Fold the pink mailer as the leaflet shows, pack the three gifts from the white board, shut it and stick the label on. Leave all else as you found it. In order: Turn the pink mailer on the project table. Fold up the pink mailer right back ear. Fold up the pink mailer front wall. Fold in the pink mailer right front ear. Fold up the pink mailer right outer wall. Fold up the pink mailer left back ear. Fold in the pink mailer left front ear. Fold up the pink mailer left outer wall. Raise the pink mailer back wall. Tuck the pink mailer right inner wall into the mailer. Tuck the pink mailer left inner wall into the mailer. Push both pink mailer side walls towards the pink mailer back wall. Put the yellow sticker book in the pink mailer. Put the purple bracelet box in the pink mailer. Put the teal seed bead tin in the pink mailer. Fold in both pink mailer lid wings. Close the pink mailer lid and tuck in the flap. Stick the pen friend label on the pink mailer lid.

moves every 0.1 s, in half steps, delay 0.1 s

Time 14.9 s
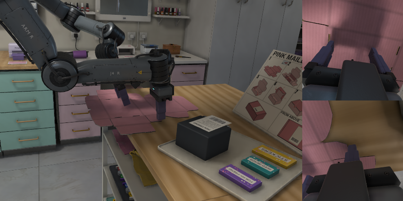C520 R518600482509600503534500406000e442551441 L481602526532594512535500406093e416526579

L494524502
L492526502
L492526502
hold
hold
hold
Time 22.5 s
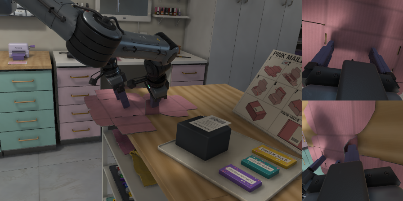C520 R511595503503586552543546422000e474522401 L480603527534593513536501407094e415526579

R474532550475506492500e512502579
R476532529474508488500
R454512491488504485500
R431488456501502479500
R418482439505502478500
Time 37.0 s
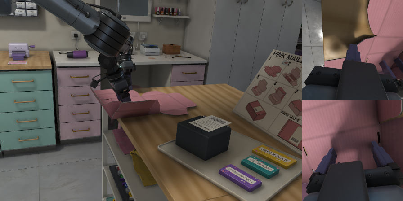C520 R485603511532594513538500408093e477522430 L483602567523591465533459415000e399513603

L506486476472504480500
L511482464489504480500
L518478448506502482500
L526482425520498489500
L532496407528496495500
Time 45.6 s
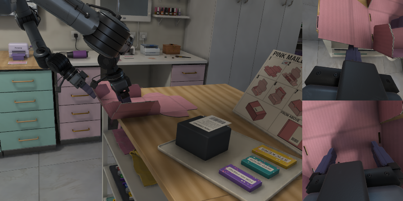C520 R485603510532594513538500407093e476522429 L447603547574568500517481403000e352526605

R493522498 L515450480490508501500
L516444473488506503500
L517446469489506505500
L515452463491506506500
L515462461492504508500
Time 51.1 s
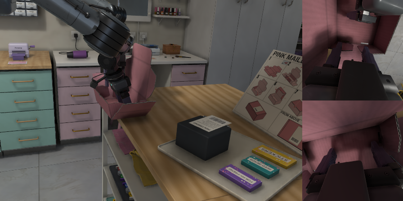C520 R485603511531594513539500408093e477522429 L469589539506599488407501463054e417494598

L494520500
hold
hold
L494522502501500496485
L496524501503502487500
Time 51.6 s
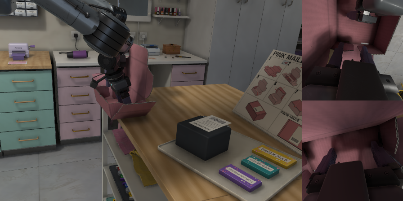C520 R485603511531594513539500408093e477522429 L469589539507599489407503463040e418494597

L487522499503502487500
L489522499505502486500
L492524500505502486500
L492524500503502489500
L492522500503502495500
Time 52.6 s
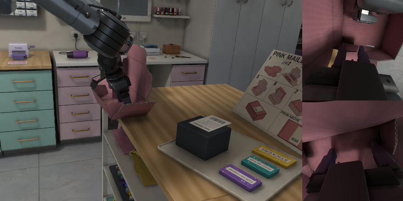C520 R485603511531594513539500408093e477522429 L470590540523597494409520463031e414496600

L496504499491482521526
L491502498491484521500
L488506495489484521524
L483506492489490519500e508502492
L482508492490496517518e507500494
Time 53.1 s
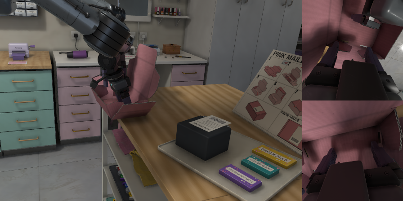C520 R485603511531594513539500408093e477522429 L469588538508599488414501449072e417496598

L480506493492500517500
L478508493491504515507
L478506493491508515500
L481504497493512512500
L484504502496522507500
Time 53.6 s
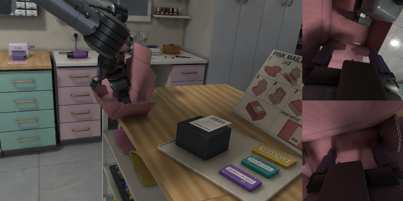C520 R485603511531594513539500408093e477522429 L465587537497598482413488452092e418495597

L487506505499530502500
L491510504501524496500
L493514504503512489489
L497514503503504489500
L501512502503500495478
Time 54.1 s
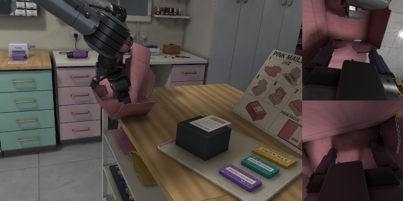C520 R485603511531594513539500408093e477522429 L464588538499599485405494468092e417494598

L502514501501498498500
L502512501501498496489
L502512501501496496500
L500512500501496498495
L501514502501496498500
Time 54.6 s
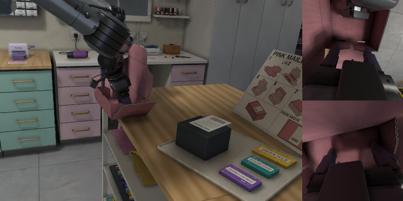C520 R485603511531594513539500408093e477522429 L466589539504599487406500466057e416495598

L501514502499496498500
L501514502499496498500
hold
hold
R495498495499500502460
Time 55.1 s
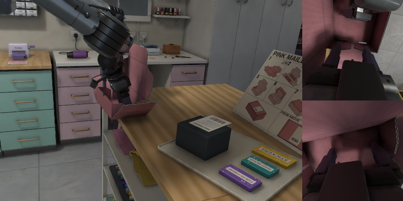C520 R485603511532594513539500408093e477522429 L466589539507599488407502465056e416495599

R492474494497498505460
R495454495497496505460e512478505
R497442495498496507500e522458507
R495428489503496512500e535432491
R497416480508496514460e541414467
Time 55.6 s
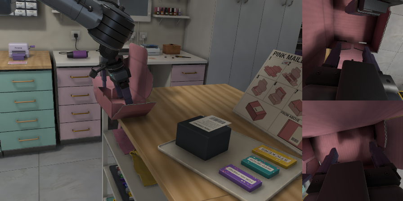C520 R483592509526596513542501409077e479517430 L466589539507599488407503464056e416495599

R506418461510498516460e538406439
R515428445510498516460e526418415
R523444428510498516460e506448395
R528462418511498518460
R536478414511496518460
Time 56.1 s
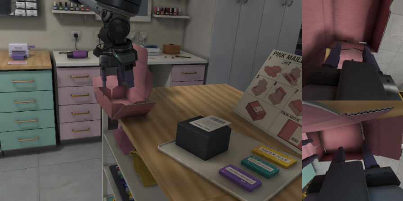C520 R487573495512597523543516411040e487496411 L466589539507599488407503464057e416495599

R539492411510496516467
R538506414512498515500
R538518414512498515500
R536530416512498515500
R535540421510498516500
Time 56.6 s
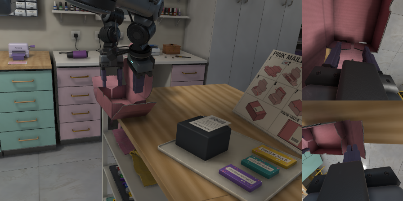C520 R498573471496594534542533415000e478494381 L466589539507599488407503464057e416495599

R532556432510498516500
R525572446512498515500
R514584465512498513500
R505584486512498513500
R489548521516498512500
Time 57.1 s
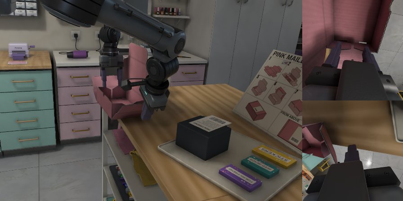C520 R504592456481588544537548421000e472499374 L466589539507599488407503464057e416495599

R478502549519500511540
R480474549521500509540
R482464536517500508540
R487464528509500504540
R486470526502500501540
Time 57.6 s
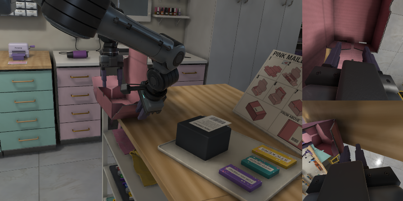C520 R499590467473577558533564430024e472504377 L466589539507599488407503464056e416495599

R487478528500500500530e505492505
R484482533e508494508
R483486537498500499500
R481492538493500498500
R480492542491500496500
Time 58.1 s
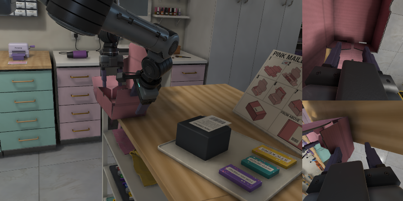C520 R495584476474578557533563429062e473503378 L466589539507599488407503464056e416495599

R480494544488500495500
R480498542
R479504540
R481518538
R481526540
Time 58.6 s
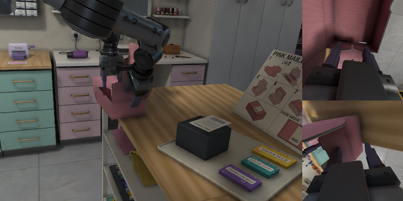C520 R490584488476582552535557426061e477505386 L466589539507599488407503464056e416495599

R481524540
R483518537499500498497
R490516525495500489500
R500518515488502478500e507500519
R504518507485502475500e509494518
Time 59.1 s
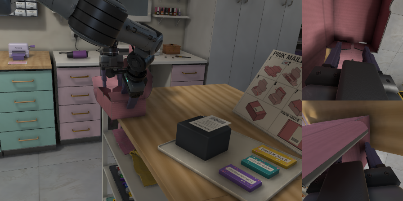C520 R486590496481585550538553424060e478510393 L466589539507599488407503464056e416495599

R506518507487502472495
R508520506486504471500
R509518510484506471500 L496514501
R508518508482506470500
R510518508484506469490
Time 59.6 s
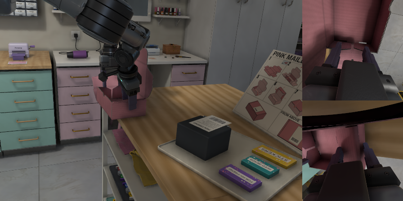C520 R488593498506593536546529416054e480510400 L467589539507599488407503464056e416495599

R510518506486508469500
R509516510488510470500
R510516508490510470500
R512516507492508469490e499512537
R516518504502506468490e499508511
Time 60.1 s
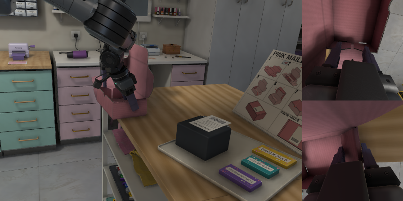C520 R492597498537591520544502410040e481513411 L467589539507599488407502464056e416495599

R516520504513502470490e497502482
R511516493510500477490
R511508487506502484465
R508502490504502493500
R502500493501500498500
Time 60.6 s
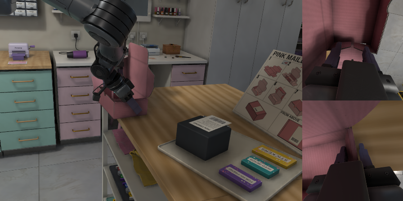C520 R496600498556579525542499409026e481512410 L467589539507599488407502464056e416495599

hold
hold
R498500501500500500500 L498500501500500500500
hold
hold
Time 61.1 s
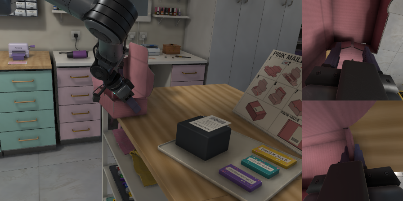C520 R496599497556579527544500410013e482510409 L467589539507599488407503464057e416495599

R500502500
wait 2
R502502499500504500500 L495508497
R504502501501506502500 L493516496499500502500
L493518496
R504500499
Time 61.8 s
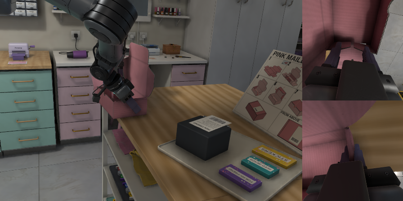C520 R496599497556579527544500410013e482510409 L467589539507599488407502464056e416495599

R501498498
R501496498
hold
R503496497
R503494497
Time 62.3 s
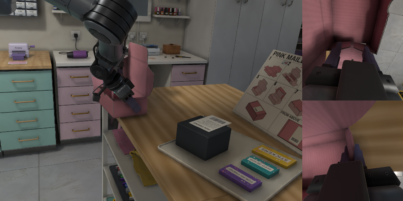C520 R496599497556579527544500410013e482511408 L467589539507599488407502464056e416495599

R503494497 L493516496
hold
hold
R503508495502506501508
R503516495
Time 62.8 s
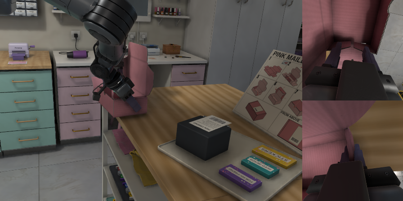C520 R496598497556579526543499410013e482511408 L467589539507599488407502464056e416495599

R503522497
R501524498
R499532496
R499536496
R499532496
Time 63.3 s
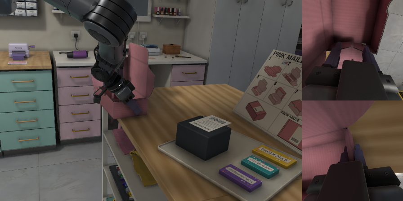C520 R496601497555579527542501409015e481512409 L467589539507599487407502464056e416495599

R499526496499502496490 L492512500
R499516496e503498512 L493486504
R499506496e504494509 L492458510499496502460
R499504498e502498506 L489434519491474506460
Re501498504 L477432533485452512460
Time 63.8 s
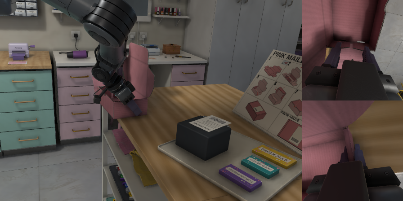C520 R496602497555580526542501409014e482512409 L466585540506599487407501463057e415493600

L470444551483444513500
L465460563483444513500
L464476569481444515460
L466490575481442515469
L466506577481442513500
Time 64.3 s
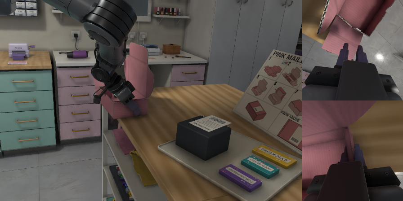C520 R496601497555579526542500409013e482512409 L458571554505596474438482424016e396489613

L468520574481442513500
L472534569481444513500e430502518
L476548560481444513500
L483564546483442513500
L489576530483442515500
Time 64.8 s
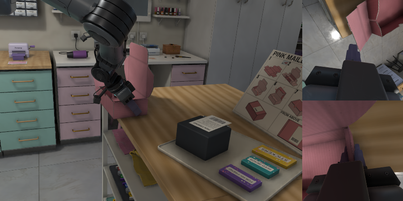C520 R496601497555580526542500409013e481512409 L450578574511591460491461408000e374490620

L497582513481442513500
L503576495480446511500
L515540469480468503500
L524498450480490493540
L523472453481500489540
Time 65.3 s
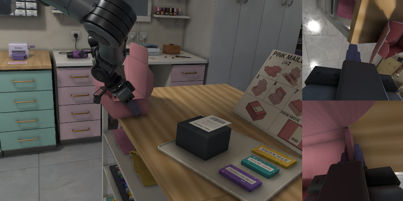C520 R496601497555579526542500409013e481512409 L450596575523584452537446424000e370500618

L517462463483500492540
L513462470491500496540
L513468472497500497540
L515476469499500498540
L514482467500500500532e520496499
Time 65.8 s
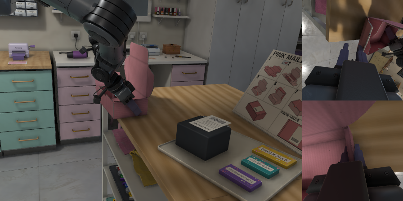C520 R496601497555579526542500409013e481512409 L455588564529577442534436431030e369500618

L518486464502502501500
L519490462507502504500
L519494460510500506500
L520494458510500506500
L518498456507500502500
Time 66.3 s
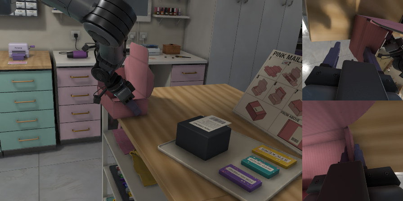C520 R496601497555579526542500409013e481512409 L461584553526580446535440428062e380501616

L518504458
L517516461
L519526462
L517526461
L517520463504500501497
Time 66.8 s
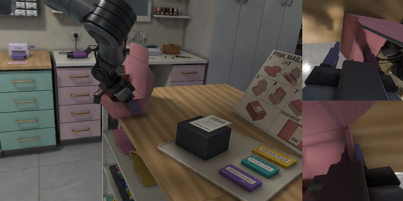C520 R496601497555580526542500409013e481512409 L466587542525582448536442427061e388506612

L518524475526498495500
L518530491545498490492e550500477
L513524501547496490500
L512518507541494491500
L510516506536492495500
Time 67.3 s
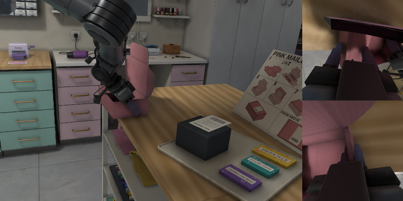C520 R497601497555580525541500409013e481512409 L470593538531591471535461414054e398507607

L508514506536492495491
L508514508535492493500
L512514507533490491500
L513514509530490490497
L509514512530492488490
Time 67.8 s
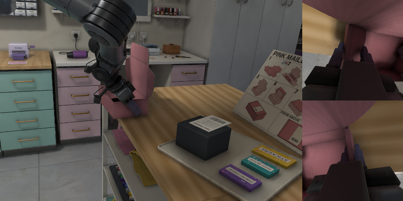C520 R497601497555580525541500409013e481512409 L473596539537593505540489409045e410510597

L512516513524494479490
R497504503 L512518513515498471463e482518503
L504516515510500477500e477510514
L500514515509498485500e488504509
L500516515e494508502
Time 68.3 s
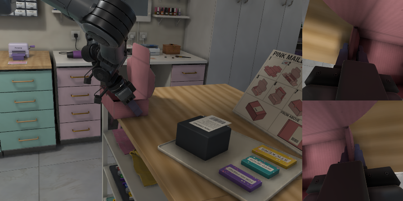C520 R497602496555580524540500408013e481512409 L476598543553581523542498409023e410513595

L499516511506496498500e493516496
Le492522494
L500514508
L500512508
L500510508
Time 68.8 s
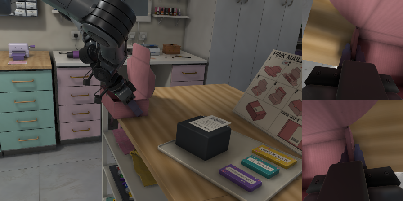C520 R497602496555580524540500408013e481512409 L475598544556579525542498409014e408514597

L500508506
L500506506
L500504508
L500502508
hold
hold
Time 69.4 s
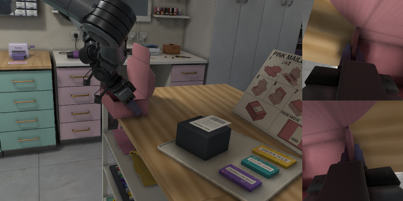C520 R497602496555580524540500408013e481512409 L475598544556578526542499409014e408514597

hold
R515498511501502498500 L528498513501500502500
R539490517501504498500 L555494521501504502500
R555486521499506498500 L570496523500506500500
R554490519500508500500e506496523 L570500521498506501500
